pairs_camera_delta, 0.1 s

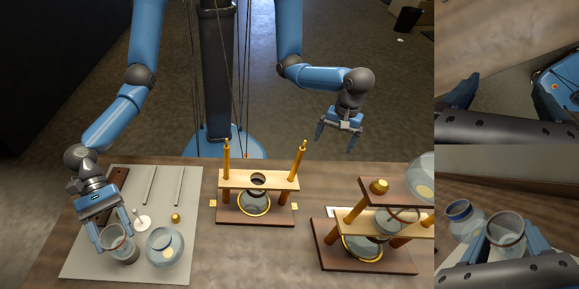R -239 223 531, 49 84 -22, -85 41 -34, 58. L 393 -7 767, 4 74 67, -80 -38 46, 94. Base. Camera 648, -2 -68 -74

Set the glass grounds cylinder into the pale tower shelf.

R: position x=+0 y=-23 z=-22 rotation rx=-0.2 ry=+0.0 rz=-0.1 grip=-10 | L: position x=+0 y=+0 z=+0 | base forward=+0 left=+0 turn_left=+0.0
